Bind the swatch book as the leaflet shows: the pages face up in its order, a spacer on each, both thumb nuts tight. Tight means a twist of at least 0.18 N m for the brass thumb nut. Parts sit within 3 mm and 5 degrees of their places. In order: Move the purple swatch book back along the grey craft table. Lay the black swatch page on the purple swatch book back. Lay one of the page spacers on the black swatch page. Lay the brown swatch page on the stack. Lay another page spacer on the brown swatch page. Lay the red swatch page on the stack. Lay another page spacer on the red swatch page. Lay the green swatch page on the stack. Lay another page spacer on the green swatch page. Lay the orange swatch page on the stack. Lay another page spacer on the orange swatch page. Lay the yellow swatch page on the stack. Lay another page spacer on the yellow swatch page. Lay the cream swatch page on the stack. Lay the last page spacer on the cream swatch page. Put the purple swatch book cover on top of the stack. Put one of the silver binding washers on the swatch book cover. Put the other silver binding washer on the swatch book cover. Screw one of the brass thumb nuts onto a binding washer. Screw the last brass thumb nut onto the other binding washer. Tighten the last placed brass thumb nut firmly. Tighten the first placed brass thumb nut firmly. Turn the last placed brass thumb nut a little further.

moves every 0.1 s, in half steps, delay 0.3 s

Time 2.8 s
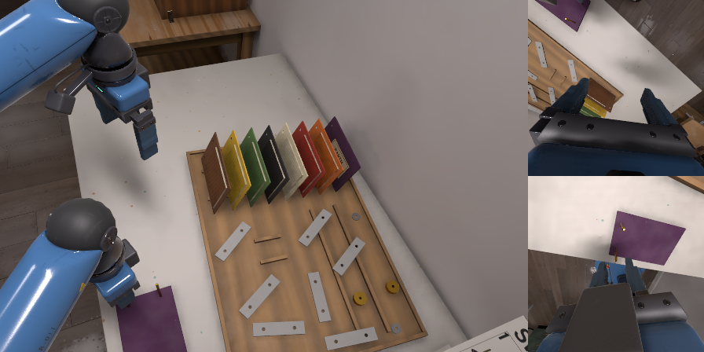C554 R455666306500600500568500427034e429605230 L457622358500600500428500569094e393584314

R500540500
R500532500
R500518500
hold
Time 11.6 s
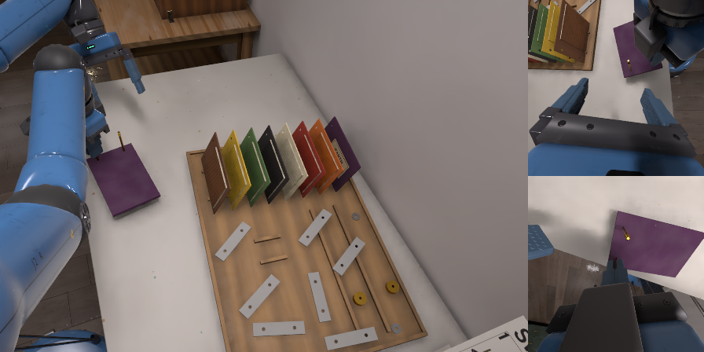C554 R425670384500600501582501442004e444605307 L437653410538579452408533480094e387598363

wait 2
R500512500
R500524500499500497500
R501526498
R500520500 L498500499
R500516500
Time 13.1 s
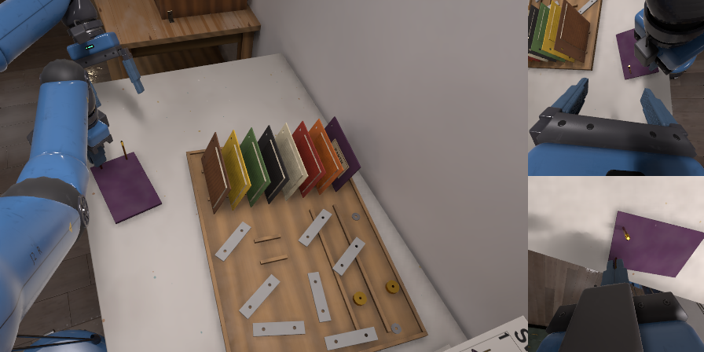C554 R425678384500600500581500442004e444603308 L437653410538579452408533480094e387598363

hold
hold
hold
R500494500
R501474498
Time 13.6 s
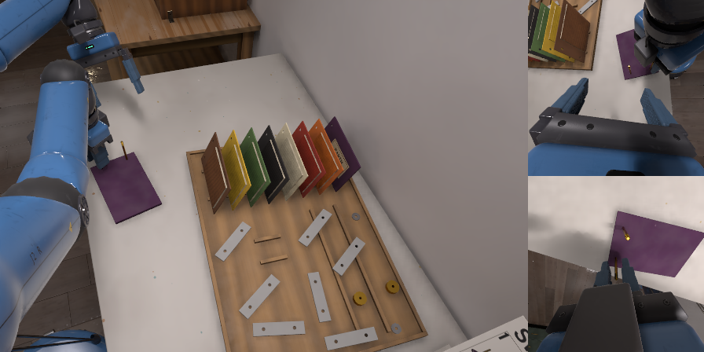C554 R425678384500600500581500442030e444603308 L437653410538579452408533480094e387598363

R501454498
R499440497
R498436499
R500448500
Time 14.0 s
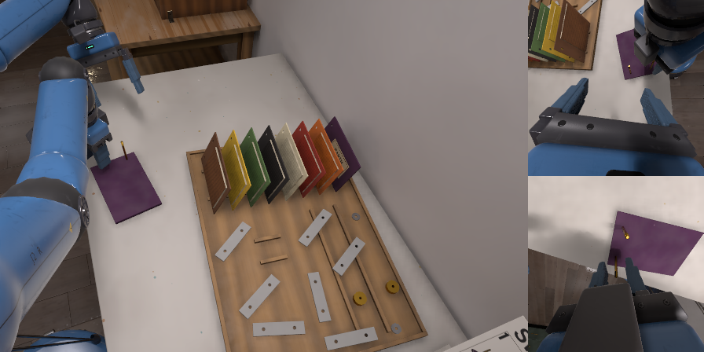C554 R425674384500600500581500442034e444605307 L437653410538579452408533480094e387598363

R500464500
R500482500
R500494500
hold
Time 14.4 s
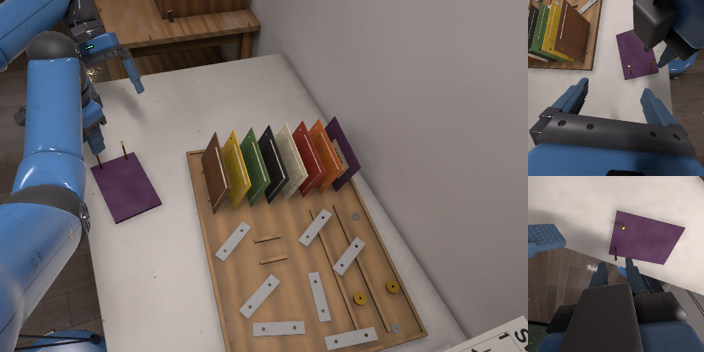C554 R425662384500600500581500442034e444605307 L437653410538579452408533480094e387598363

hold
hold
R530498513508494503490
R563498526515488505500
R584496527519484507500
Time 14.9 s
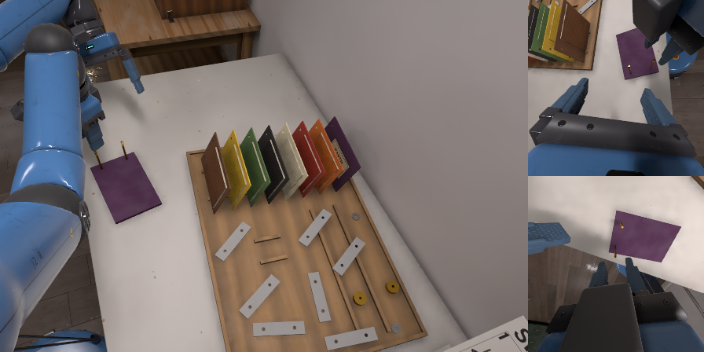C554 R425660384500600500581499442034e444605307 L437653410538579452408533480094e387598363

R594492522521482507500
R599490514525482507500
R599488507527484507500
R597486500527484507500
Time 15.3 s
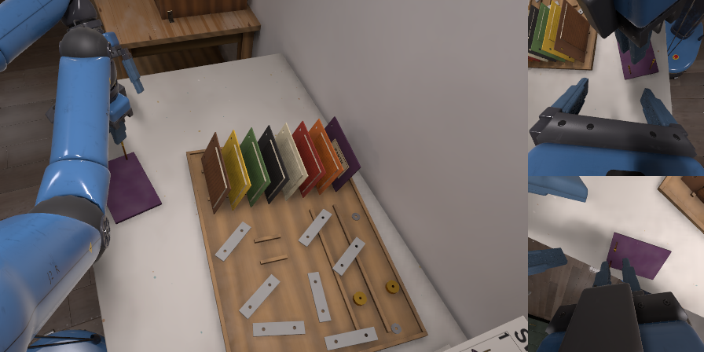C554 R440660389496599511586509450024e450608305 L437653410538579452408533480094e387598363

R595484495530484506500
R594486491530484506500
R596486487528484506500
R597486483528486506500
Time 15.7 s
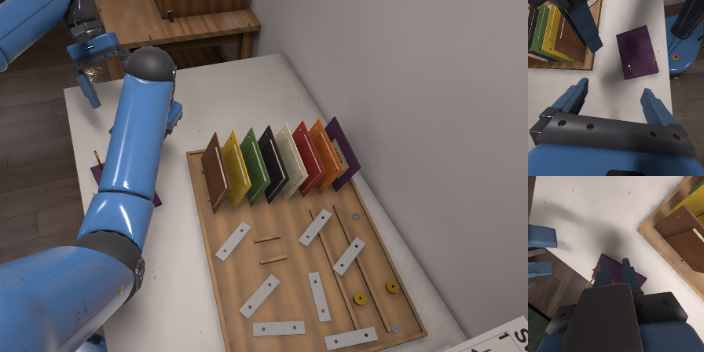C554 R464656390486593533591525468024e464615293 L437653410538579452408533480094e387598363

R596488481530488504500
R595492478528490504500
R594492474527490503500
R593494471529490502500
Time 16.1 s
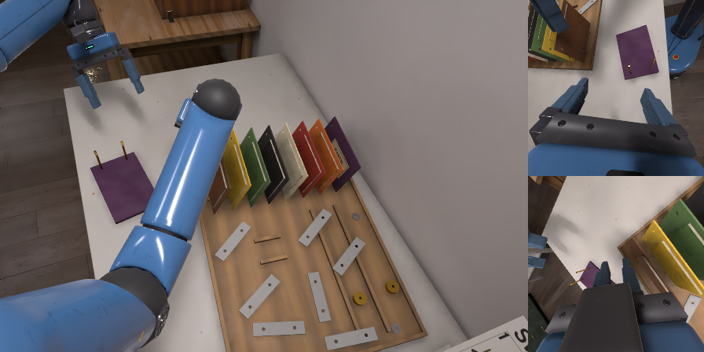C554 R486653387477583551593534485024e472619284 L437653410538579452408533480094e387598363

R593494471529490502500
R594494469529492502500
R594496469530492500500
R590498468532492501500
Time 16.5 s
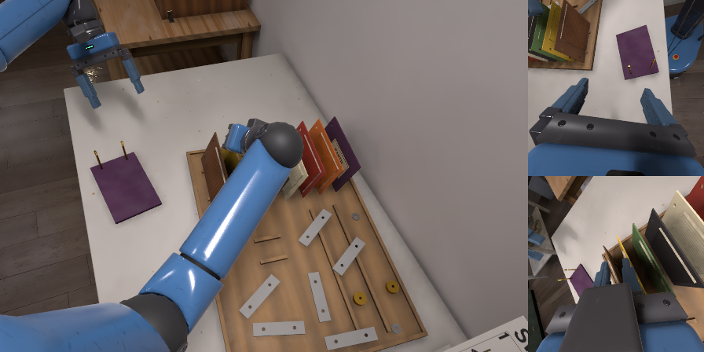C554 R504652382472572564592538498024e477620279 L437653410538579452408533480094e387598363

R586498467534492501500
R572498470534492499500
R552498480530494500500
R519514494517496500500
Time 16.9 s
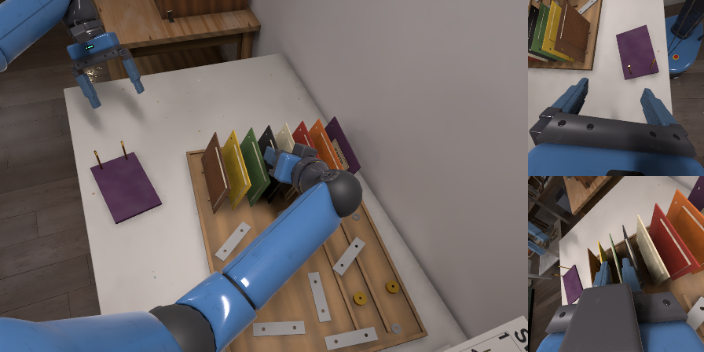C554 R527651374466552578591538515024e487618275 L437653410538579452408533480094e387598363

R494528506
R488522509
R494508504
hold
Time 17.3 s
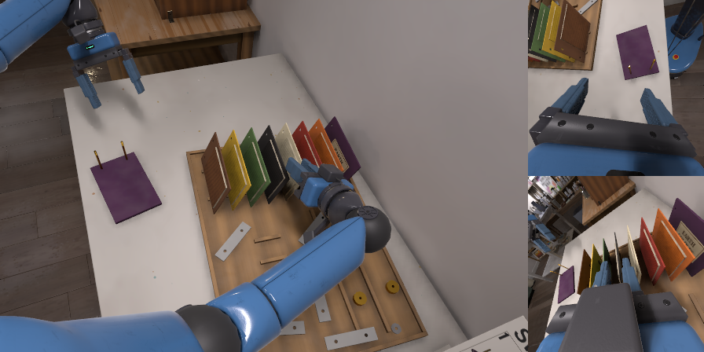C554 R534653372463540584591534524024e492616275 L437653410538579452408533480094e387598363

hold
hold
R491516507
R479536516
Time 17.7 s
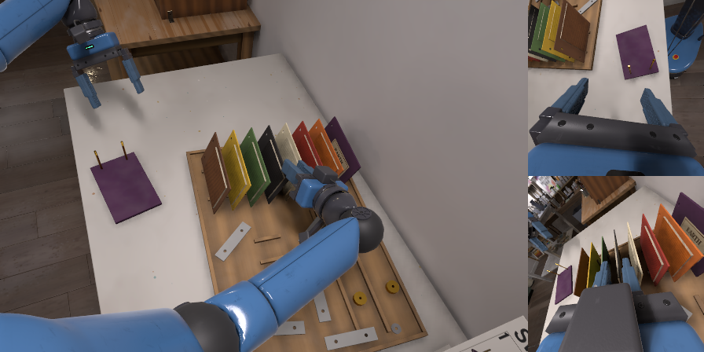C554 R532655372463540584591534524024e492616275 L437653410538579452408533480094e387598363

R476544521
R478546520
R481540517
R485530512
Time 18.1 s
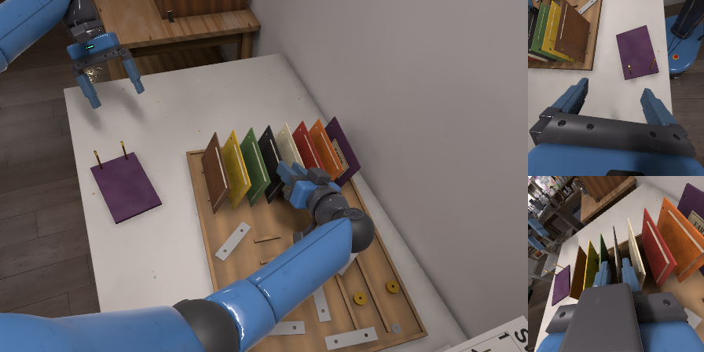C554 R530661375463540584591535524024e492616276 L437653410538579452408533480094e387598363

R491516507
R497504501
hold
hold
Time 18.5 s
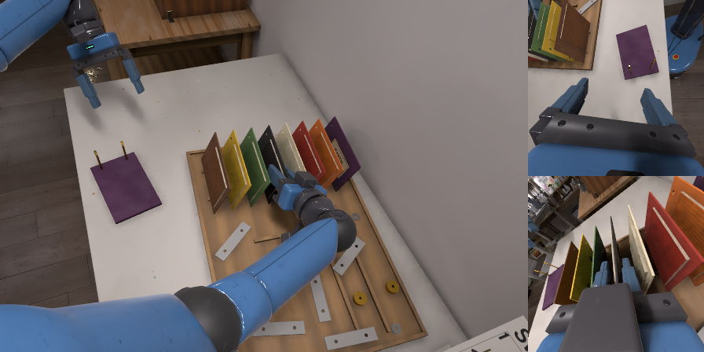C554 R526669379463540584591534524024e493615280 L437653410538579452408533480094e387598363

R500500500502500501476
hold
hold
hold
hold
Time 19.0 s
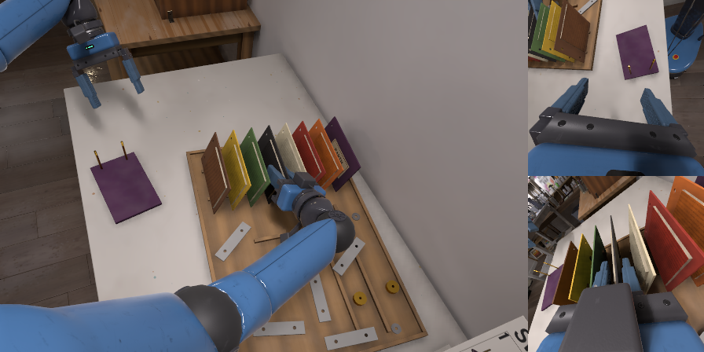C554 R526669378463539584591535524024e493614280 L437653410538579452408533480094e387598363

hold
R500494500
R510468501 L498504499499496497500
R521438505 L494508500496492494500
